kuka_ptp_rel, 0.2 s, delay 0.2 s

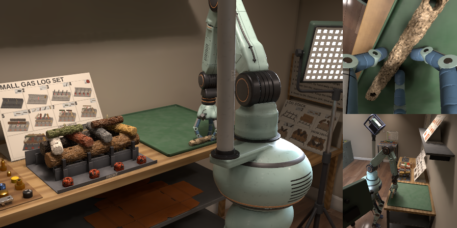R joints 18 30 134 4 13 -21, 310 -104 18, -4 0 -100, 100 0 -4, 40, tips 0 -30 147, 23 13 145, -23 13 145. Torso joints 317. Base. Camera -848 1095 636, 73 -62 -30, -64 -77 3

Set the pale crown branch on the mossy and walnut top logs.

GRIP(51.1)
SET_index({index_x 0.8, index_y 1.0, index_z 0.1})
SET_middle({middle_x -1.2, middle_y 0.3, middle_z 0.2})
